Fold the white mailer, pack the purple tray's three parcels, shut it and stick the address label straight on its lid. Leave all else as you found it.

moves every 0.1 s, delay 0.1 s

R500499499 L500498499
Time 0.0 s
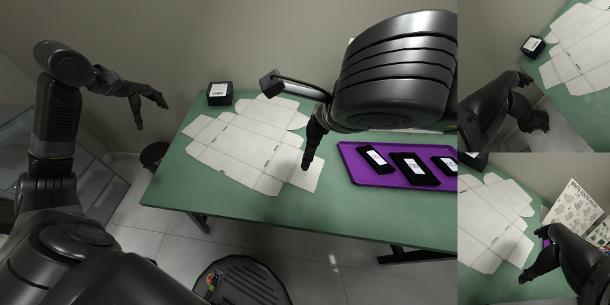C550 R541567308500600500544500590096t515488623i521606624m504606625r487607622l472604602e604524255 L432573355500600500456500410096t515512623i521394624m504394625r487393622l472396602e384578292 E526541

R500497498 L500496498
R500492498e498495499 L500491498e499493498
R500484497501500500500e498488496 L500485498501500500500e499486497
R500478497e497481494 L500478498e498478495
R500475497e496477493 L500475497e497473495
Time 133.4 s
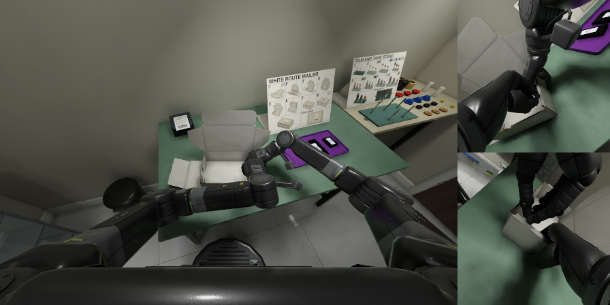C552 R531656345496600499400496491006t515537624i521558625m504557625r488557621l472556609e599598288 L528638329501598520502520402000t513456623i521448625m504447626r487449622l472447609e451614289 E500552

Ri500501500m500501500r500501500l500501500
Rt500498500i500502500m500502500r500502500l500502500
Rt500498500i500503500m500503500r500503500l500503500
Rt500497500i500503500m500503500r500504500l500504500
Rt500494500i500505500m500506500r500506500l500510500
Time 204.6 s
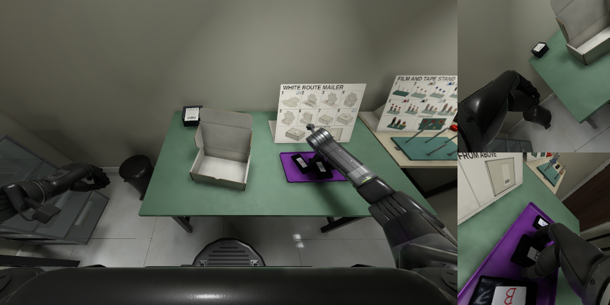C552 R614656356501600500600499507074t515500625i521588626m504590626r487589622l473575609e609599278 L401610306504598520480521404000t514456624i522446626m503450626r488449622l473447609e371523214 E500552

Ri500497500l500495500
Rl500495500 Lt501496499i499503499
Rt500507501i500499500m500498500r500499500l500515500
Rt501522500i499492499m500494499r500497500
Rt502536498i499485499m500490499r500496500
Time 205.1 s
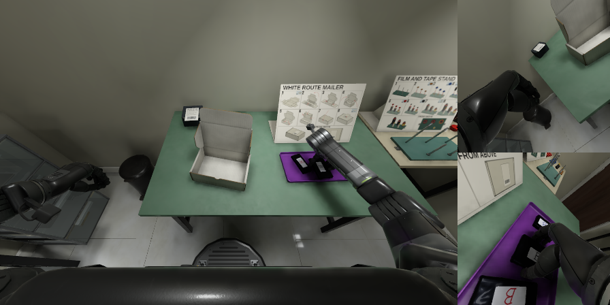C552 R614656356501600500600500507073t515500625i521586626m504590626r487589622l473572610e609599278 L401610306504598520480521404000t515456624i521446626m503450626r488449622l473447609e371523214 E500552

Rt502536496i499480498m500491499r500495500 Lt500497499i500503499
Rt502535495i500478498m500489499l500499500
Rt501535495r501494500
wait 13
Rt499535495
hold
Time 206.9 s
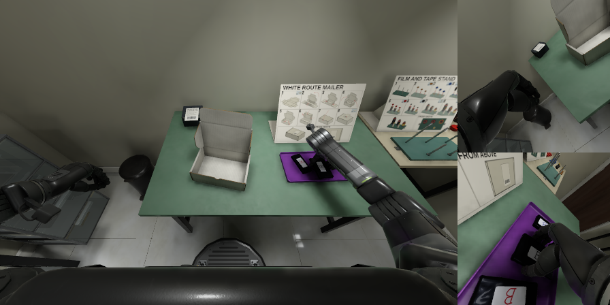C552 R614656356500600500600500507068t516505625i521587625m504588625r488588622l473585609e609599278 L401610306504598520480521404000t514456624i521446626m503450626r488449622l473447609e371523214 E500552

hold
R500489500
R500474500e508489501
R499461500500499500500 Lt501497499
R497457499500498500500
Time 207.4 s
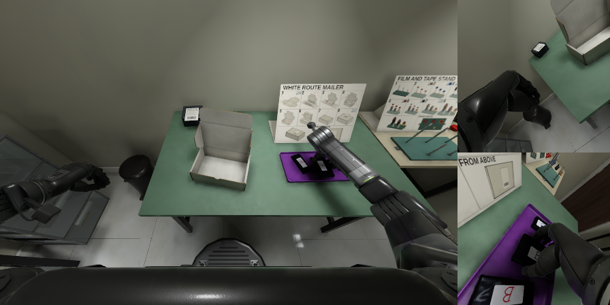C552 R614651356500600500600500507068t514504625i521587626m504587625r488588622l473585609e610597278 L401610306504598520480521404000t514456624i521446626m503450626r488449622l473447609e371523214 E500552

R483463494500493501500
R465473487500487500500
R452484481500483500500
R448491479499481500500e503503493
R447494479499480501500e501503496
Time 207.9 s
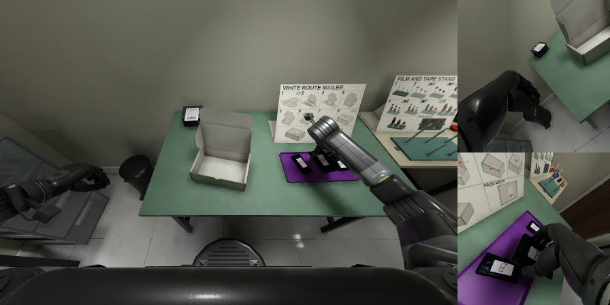C552 R604636352501600501598499519068t514504625i521587626m504587625r488588622l473585609e614594276 L401610306504598520480521404000t515456624i521446626m503450626r488449622l473447609e371524214 E500552

R447494479499480501500e497505499
R446495479499480500500e494507501
R447495480499480500500t502535495r500495500e491507504
R447494480500480501500e489508506
R447494480500480501500e486509508
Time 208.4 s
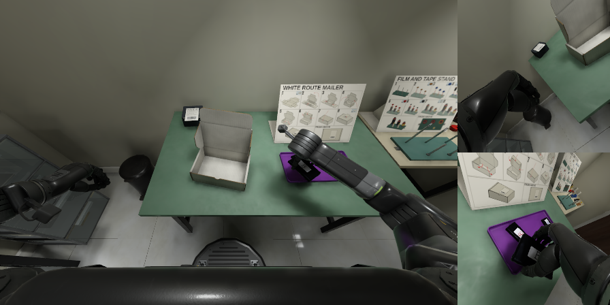C552 R575633341501600500584499554068t514504625i521587626m504587625r488588622l473585609e612597275 L402610306504598520480521404000t515456624i521446626m503450626r488449622l473447609e371524214 E500552

R447494479499480501500e483509511
R447494479499480500500e482506515
R448494480500481500500e483497522
R448494480500481500500e484488529
R448493480499480501500e481485531
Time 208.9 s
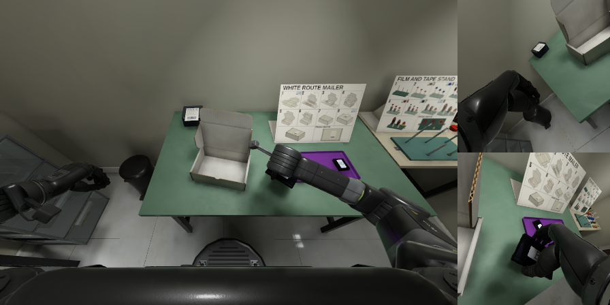C552 R548630330501600501560499580068t515504625i521587625m504587625r487588622l473585609e604600282 L402610306504598520480521404000t515456624i521446626m503450626r488449622l473447609e371524214 E500552

R448494480499480501500e475487531
R447494481499480501500e469491529
R447494483499482500500e464495527
R448496496500486500500e458498523
R448498512500491501500e455499521
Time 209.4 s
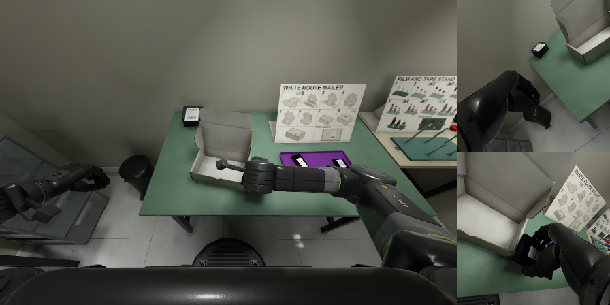C552 R521627320501600500531500595068t515504625i521587625m504587625r487588622l473585609e591594297 L402610306504598520480521404000t515456624i521446626m503450626r488449622l473447609e371524214 E500552

R450501525e455498518
R452502531
R461505536
R471510541
R484514541
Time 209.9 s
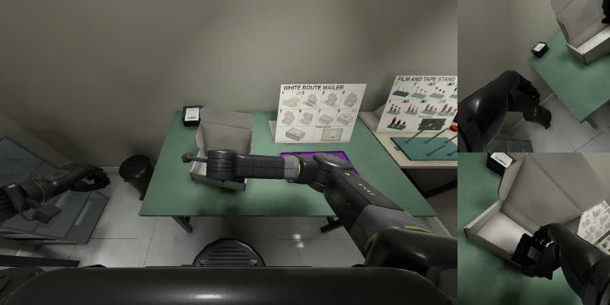C552 R497628331500600500523500597068t515504625i521587625m504587625r487588622l473585609e569593306 L402610306504598520480521404000t515456624i521446626m503450626r488449622l473447609e372523214 E500552

R494515538
R500511526e497496502
R502505513
hold
hold
